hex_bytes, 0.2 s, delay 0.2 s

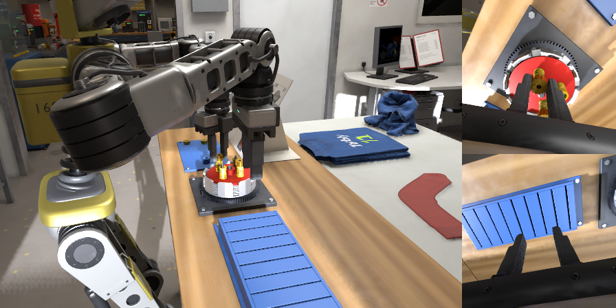R 34 266 597, 0 100 1, -23 0 97, 40. L -39 362 891, 0 100 0, 80 0 60, 23. Base. Camera 468, -1 37 93, 100 2 0

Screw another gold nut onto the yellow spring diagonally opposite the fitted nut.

800800800800800800A1F80080080080180057AB23800800800
